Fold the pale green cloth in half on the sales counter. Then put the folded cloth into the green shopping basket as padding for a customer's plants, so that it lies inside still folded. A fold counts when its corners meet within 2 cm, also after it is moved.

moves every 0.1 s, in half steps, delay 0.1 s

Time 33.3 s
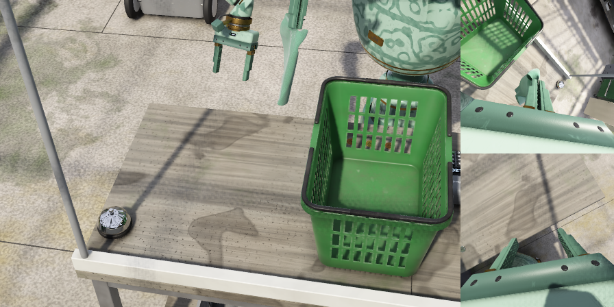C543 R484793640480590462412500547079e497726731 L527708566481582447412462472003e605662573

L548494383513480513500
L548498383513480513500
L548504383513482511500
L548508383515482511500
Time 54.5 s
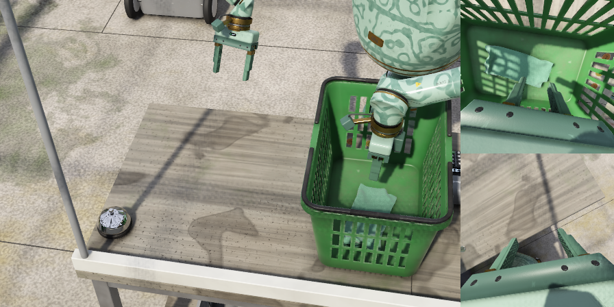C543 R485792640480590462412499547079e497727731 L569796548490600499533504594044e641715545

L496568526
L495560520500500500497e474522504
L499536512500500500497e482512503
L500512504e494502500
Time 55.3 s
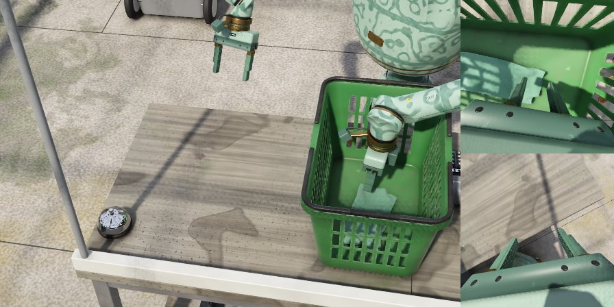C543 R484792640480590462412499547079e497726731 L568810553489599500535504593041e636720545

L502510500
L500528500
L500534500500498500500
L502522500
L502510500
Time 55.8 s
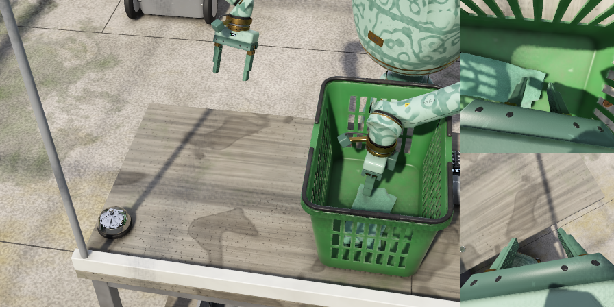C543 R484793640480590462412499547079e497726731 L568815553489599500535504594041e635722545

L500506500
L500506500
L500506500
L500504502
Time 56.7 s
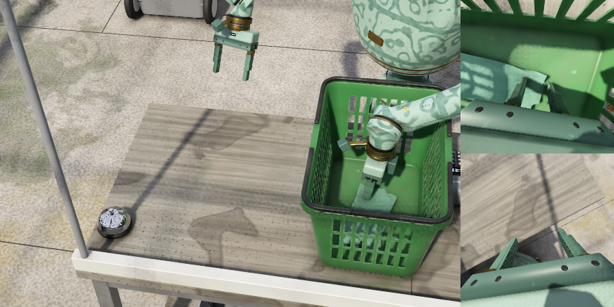C543 R485792640480590462412499547079e497726731 L568817553489599500534504594041e634723546

L502506498500500500494
L500506496
L499506492500500500491
L497504490
L497506490500500500493
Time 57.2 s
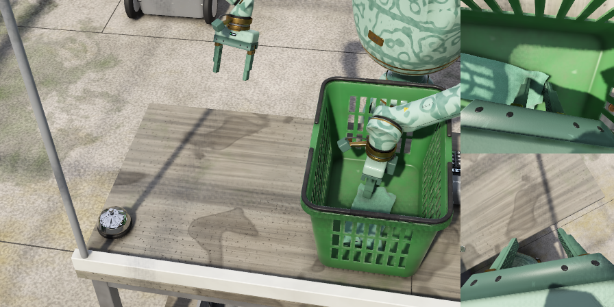C543 R485792640480590462412499547079e497726731 L568817552489599500535504594028e634723546

L499506492
L500506494500500500493
L499506492
L499506492502500500495
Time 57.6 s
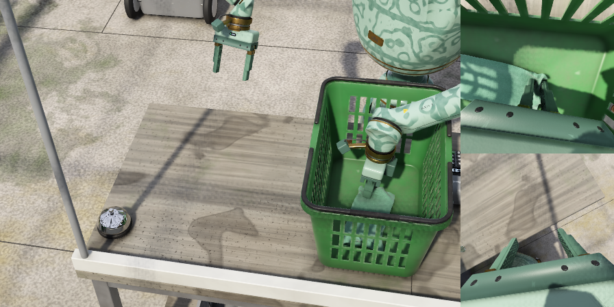C543 R485792640480590462412499547079e497726731 L567817551488599499535505594014e634724546

L499506490
L499506492500500500495
L499506492
L500506494
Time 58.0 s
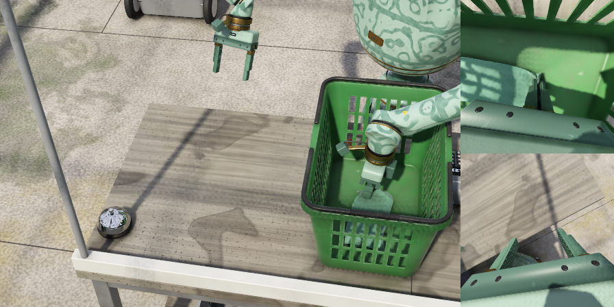C543 R485792640480590462412499547079e497726731 L567817549488599500535504594003e633724546

hold
hold
L502506498
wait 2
L504492496500500496500
L506480494497500492500
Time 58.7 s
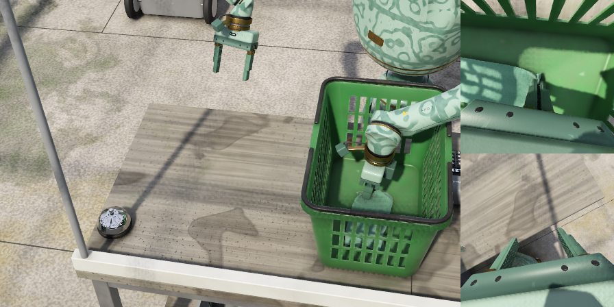C543 R485792640480590462412499547079e497726731 L567817549489599500535504594003e633723546

L505468492497502490500
L508464493495504490500
L510464493495504490500
L511468491497504492500
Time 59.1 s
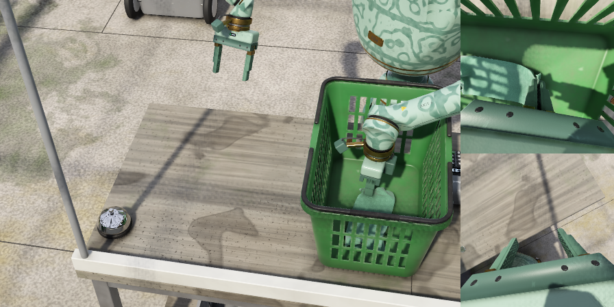C543 R484792640480590462412499547079e497726731 L568812547494600498536504593003e633721545

L508478493500502494500
hold
hold
hold
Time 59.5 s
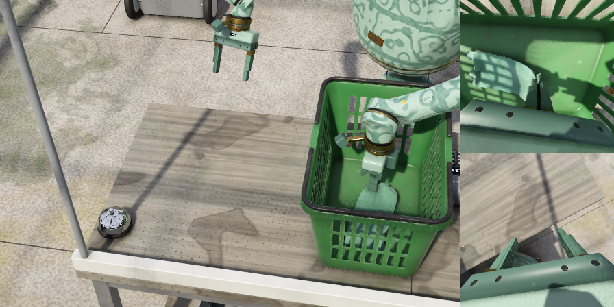C543 R484792640480590462412499547079e497726731 L569807546499600497538504592003e633718545

hold
L506502506507502488500
L513504509514502473500
L513506513516500465500
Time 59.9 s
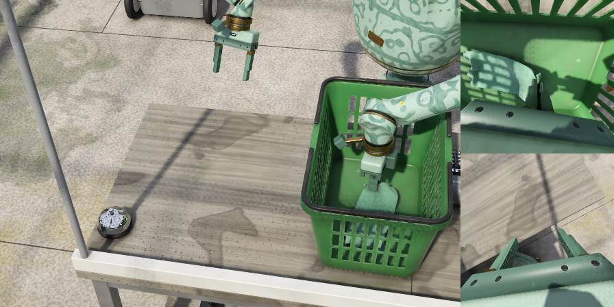C543 R485792640480590462412499547079e497726731 L571808547508600501539496592003e629719545

L513508513516500467500
L513514513516500471500
L511522511513500477500
L505526510507500486500
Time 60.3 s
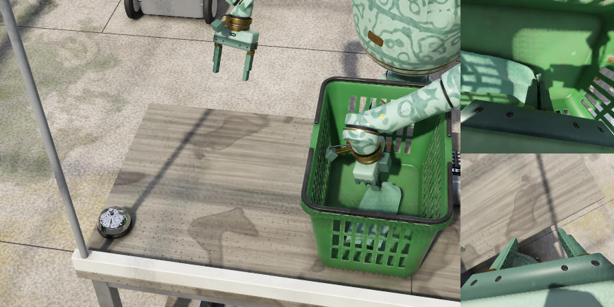C543 R484792640480590462412499547079e497726731 L573811549529595512536478591003e619722548

L496524506502500496500
L488518503496498504500
L484512499493496511500
L480508497489496517500
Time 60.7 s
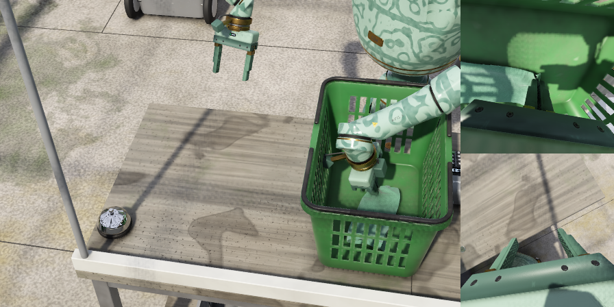C543 R484792640480590462412499547079e497726731 L571815550529595512535478591003e616724549

L480506497487496523500e520490493
L478504497486494525500
L478502497486494527500
L478502499486494525500
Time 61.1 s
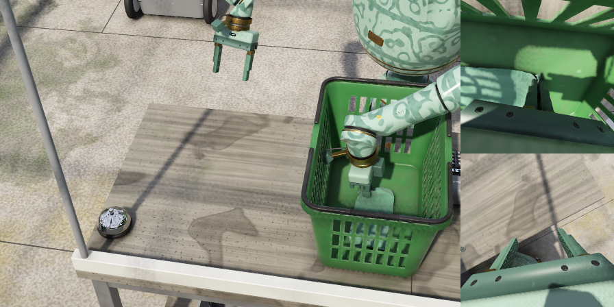C543 R484792640480590462412500547079e497726731 L566816549511599502533494594003e621723548

L478500499487494523500
L486500499493496514500
hold
hold
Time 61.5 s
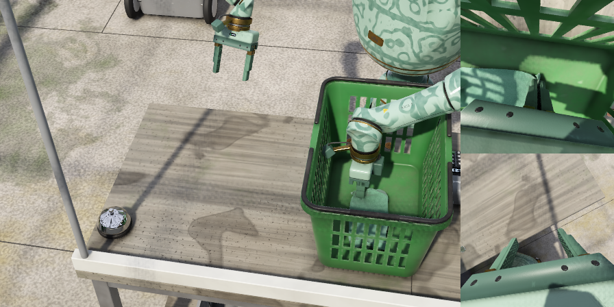C543 R484793640480590462412500547079e497726731 L563816549500600497531503595003e623723547

hold
L503498508500500500513
L505498514500500500529
L505496516
L505496516500500500516
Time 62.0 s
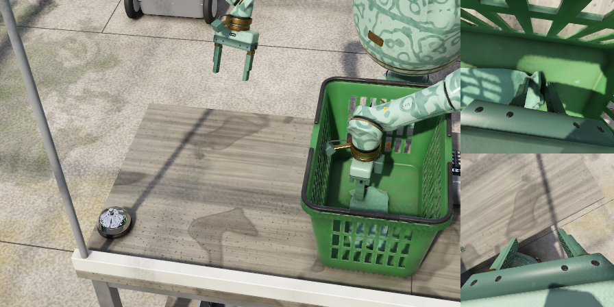C543 R484792640480590462412499547079e497726731 L563816551500600497531503595032e624722547

L503496518
L503494516
L503480510
L502464502500500500503
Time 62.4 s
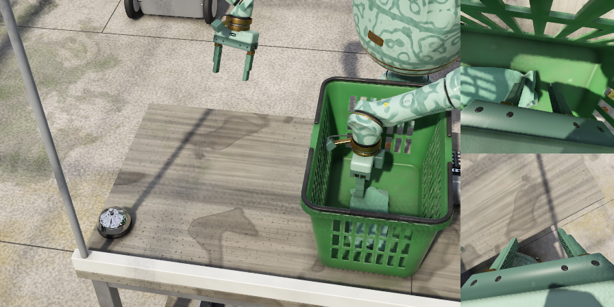C543 R484793640480590462412500547079e497726731 L564814554500600497531503595048e625721546

L501450492498498500500
L503444482498496500504
L504442468500494502500
L505444454500492502504
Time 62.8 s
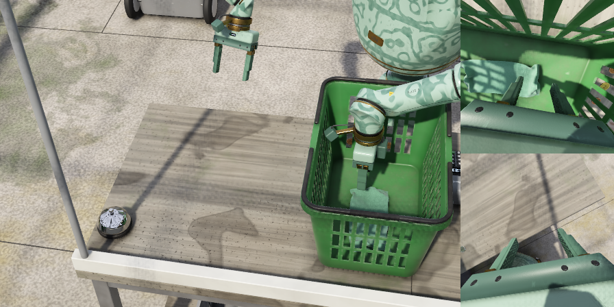C543 R484793640480590462412500547079e497726731 L565803550499600496528504596055e629716545

L506446439500492500500
L506450431500492500505
L503456426500492500500
L501464426498494500500
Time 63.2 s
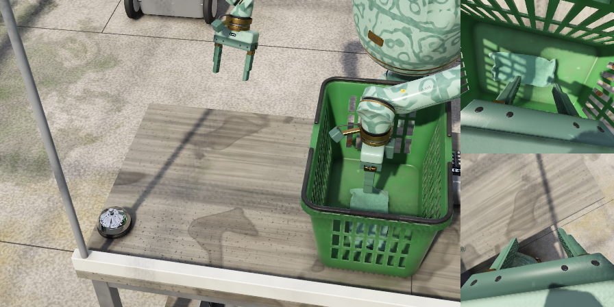C543 R484793640480590462412500547079e497726731 L566793536499600496523504597064e633712545

L501478452
L501492482
hold
hold
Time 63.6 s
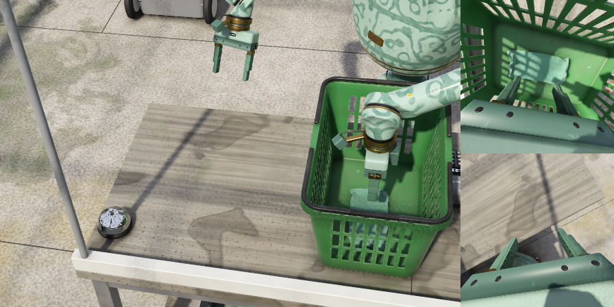C543 R484793640480590462412499547079e497726731 L566790530499600496522505598064e633712545

hold
hold
hold
L500500502
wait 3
L503518480506486496500e476502502
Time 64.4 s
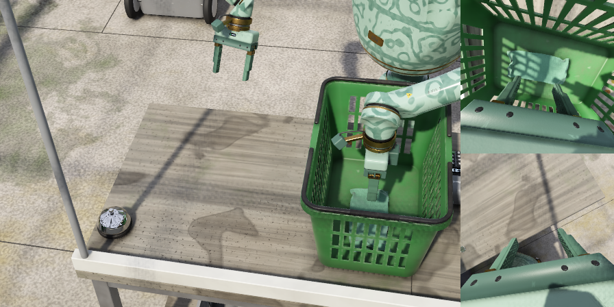C543 R484792640480590462412499547079e497726731 L566790530499600495522505598064e633712545

L505536460511474489497
L507548447513468487500
L507554449511470489500
L507558457508480493500
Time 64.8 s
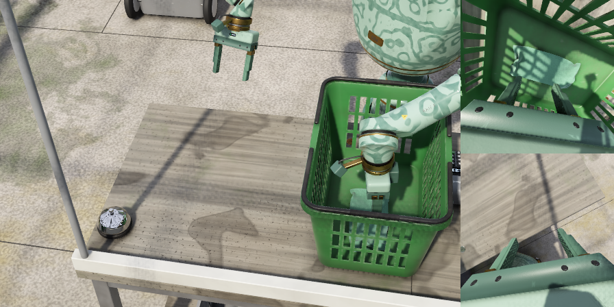C543 R484793640480590462412499547079e497726731 L566798522506600504504496600061e626715546

L508556467502490498500
L505536482
L502514494498500500500
L500500498
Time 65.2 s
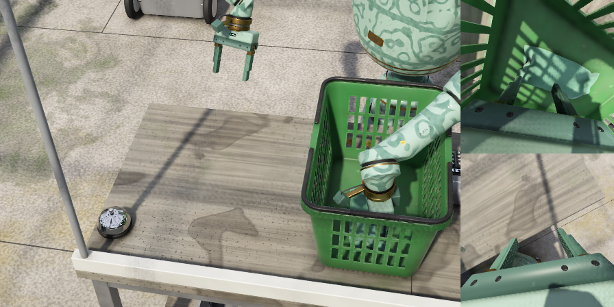C543 R484792640480590462412499547079e497726731 L568808516508599507497493600061e618723548

L500498500
L500500500
L502514502
L504528504
L506534504
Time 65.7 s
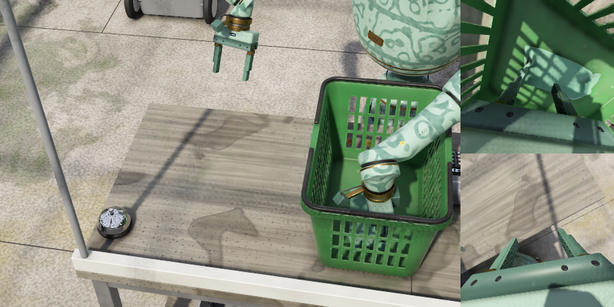C543 R484792640480590462412499547079e497726731 L568810516508599506497494600061e618725549

L504528502
L504518502
L502508502
L500504500
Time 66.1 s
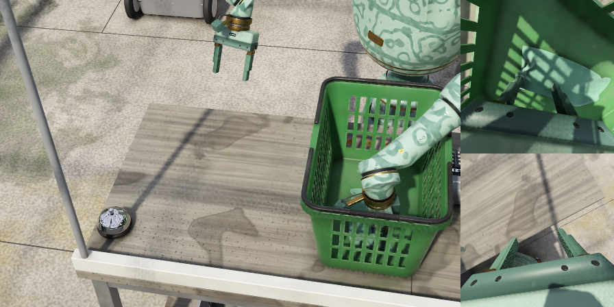C543 R484793640480590462412499547079e497726731 L568815516508599506497494600061e617727549

L500504500
hold
L502502500
L504502500
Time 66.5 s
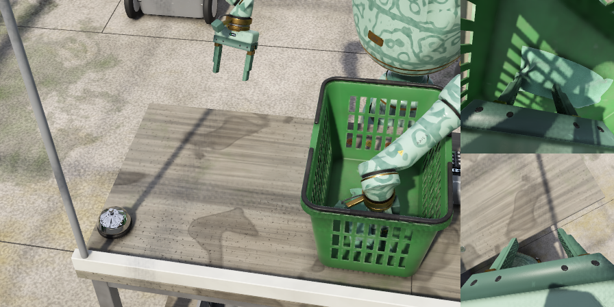C543 R484793640480590462412499547079e497726731 L568816516508599506497494600061e617728550

L506504502
L508504501
L510504499
L510504499
